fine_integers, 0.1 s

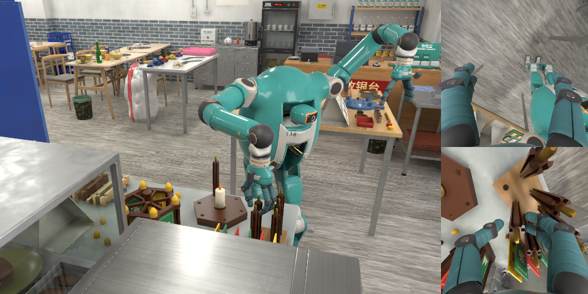R 557 -430 162, -1 0 -100, 93 37 -1, 35, tips 0 -27 146, 12 26 147, -12 25 146. L 340 328 370, 0 0 -100, 0 -100 0, 126, tips 0 75 145, 12 -74 147, -12 -74 147. Base. Camera 1369 -887 756, -85 35 -39, 38 93 0
55671,-42961,16239,-17611,-25981,118,3545,0,-2696,14551,1151,2569,14652,-1152,2549,14636,34002,32784,36985,-31398,-1,26,12610,0,7514,14545,1152,-7406,14654,-1151,-7406,14654,0,0,0

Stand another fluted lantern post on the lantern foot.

55688,-42946,16249,-17610,-25981,106,2675,0,-2196,14551,1151,2069,14652,-1151,2149,14636,34031,32809,36997,-31398,-3,33,12610,0,7514,14545,1152,-7406,14654,-1151,-7406,14654,1,-14,-1
